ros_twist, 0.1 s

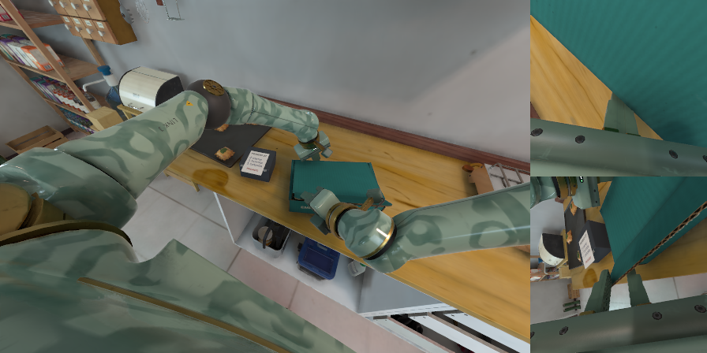R 389 52 152, 53 58 -62, 2 -74 -67, 23. L 636 86 62, 32 -31 -90, -63 64 -44, 0. Base. Head 28 50. Camera 109 36 552, 57 30 -77, 47 -88 0

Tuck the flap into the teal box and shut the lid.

right_twist: {linear: {x: -0.015, y: -0.003, z: 0.000}, angular: {x: 0.00, y: 0.00, z: 0.00}}
right_gripper: {position: 0.019}
left_twist: {linear: {x: 0.004, y: 0.002, z: -0.002}, angular: {x: 0.00, y: 0.00, z: 0.00}}
left_gripper: {position: 0.000}
cmd_vel: {linear: {x: 0.000, y: 0.000}, angular: {z: 0.00}}
head: {pan: 0.00, tilt: 0.00}
